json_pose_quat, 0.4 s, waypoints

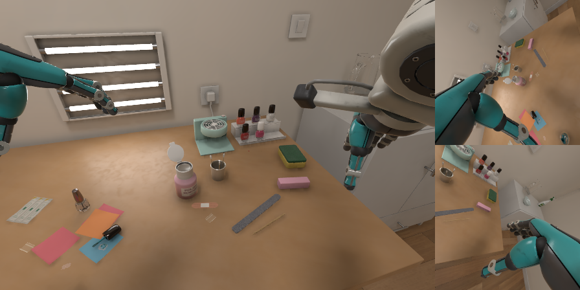R 373 3 298, 0 0 -100, 100 1 0, 63, tips 10 -8 81, 14 69 82, 3 70 83, -8 70 80, -19 69 68. L 205 256 345, 0 -1 -100, -100 -1 0, 63, tips 10 24 70, 14 -86 72, 3 -86 73, -8 -87 70, -20 -82 56. Camera 129 45 449, 73 41 -55, 49 -87 0
{"right": {"position": [0.373, 0.003, 0.298], "rotation": [0.000, -0.705, -0.709, 0.001], "gripper": 0.063, "thumb": [0.010, -0.008, 0.081], "index": [0.014, 0.069, 0.082], "middle": [0.003, 0.070, 0.083], "ring": [-0.008, 0.070, 0.080], "little": [-0.019, 0.069, 0.068]}, "left": {"position": [0.205, 0.256, 0.345], "rotation": [0.002, 0.709, -0.705, 0.003], "gripper": 0.063, "thumb": [0.010, 0.024, 0.070], "index": [0.014, -0.086, 0.072], "middle": [0.003, -0.086, 0.073], "ring": [-0.008, -0.087, 0.070], "little": [-0.020, -0.082, 0.056]}}

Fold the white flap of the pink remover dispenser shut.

{"right": {"position": [0.380, 0.040, 0.284], "rotation": [-0.003, -0.635, -0.772, -0.007]}, "left": {"position": [0.255, 0.279, 0.304], "rotation": [0.017, 0.781, -0.611, 0.130], "thumb": [0.010, 0.019, 0.075], "index": [0.014, -0.080, 0.075], "middle": [0.003, -0.081, 0.076], "ring": [-0.008, -0.081, 0.075], "little": [-0.019, -0.078, 0.060]}}
